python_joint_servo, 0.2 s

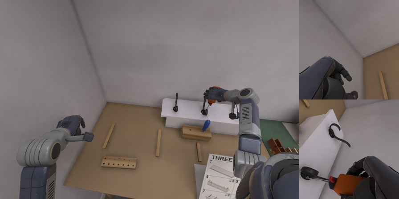R joints 56 44 -26 58 59 -65 -111, 593 -516 1140, 54 -38 -75, 57 82 -1, 36, tips 11 19 124, 21 69 125, 4 71 124, -13 69 122, -28 67 109. L joints 68 15 -69 127 8 -80 10, 458 215 1216, 26 0 -96, -96 -1 -26, 13, tips 15 -27 124, 15 -67 126, 6 -43 74, -10 -41 66, -22 -39 60. Torso joints 845. Base. Camera 109 -13 1708, 69 -14 -71, -20 -98 0
right.servo_j([0.985, 0.773, -0.447, 1.017, 1.035, -1.131, -1.939])
right.gripper.move(0.036)
right.move_thumb(0.011, 0.019, 0.124)
right.move_index(0.021, 0.069, 0.125)
right.move_middle(0.004, 0.071, 0.124)
right.move_ring(-0.013, 0.069, 0.122)
right.move_little(-0.028, 0.067, 0.109)
left.servo_j([1.178, 0.258, -1.200, 2.225, 0.139, -1.399, 0.178])
left.gripper.move(0.013)
left.move_thumb(0.015, -0.027, 0.124)
left.move_index(0.015, -0.067, 0.126)
left.move_middle(0.006, -0.043, 0.074)
left.move_ring(-0.010, -0.041, 0.066)
left.move_little(-0.022, -0.039, 0.060)
torso.move(0.845)
base.move(0.000, 0.000, 0.000)

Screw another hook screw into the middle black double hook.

right.servo_j([0.977, 0.770, -0.450, 0.972, 1.029, -1.117, -1.954])
right.gripper.move(0.021)
right.move_thumb(0.019, 0.058, 0.110)
right.move_index(0.020, 0.050, 0.120)
right.move_middle(0.005, 0.061, 0.122)
right.move_ring(-0.013, 0.064, 0.120)
right.move_little(-0.027, 0.067, 0.109)
left.servo_j([1.159, 0.275, -1.196, 2.221, 0.137, -1.405, 0.198])
left.gripper.move(0.014)
left.move_thumb(0.015, -0.026, 0.124)
left.move_index(0.015, -0.066, 0.125)
left.move_middle(0.006, -0.044, 0.074)
left.move_little(-0.021, -0.039, 0.060)
torso.move(0.844)
